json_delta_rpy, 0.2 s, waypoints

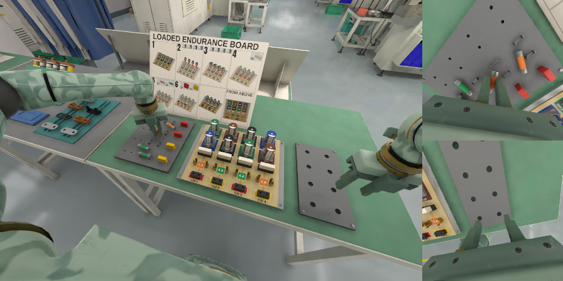R 418 -284 103, 0 0 -100, 0 -100 0, 49. L 496 356 38, 0 0 -100, 53 -85 0, 13. Base. Head 17 50. Camera 146 23 495, 62 19 -76, 29 -96 0

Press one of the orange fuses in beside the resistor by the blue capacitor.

{"right": {"position": {"x": 0.1, "y": -0.2, "z": -0.1}}, "left": {"position": {"x": -1.9, "y": -5.9, "z": 12.5}, "rotation": {"roll": 0.0, "pitch": 0.0, "yaw": -8.5}, "grip": 0.00}, "base": {"forward": 0.0, "left": -0.2, "turn_left": 0.0}}
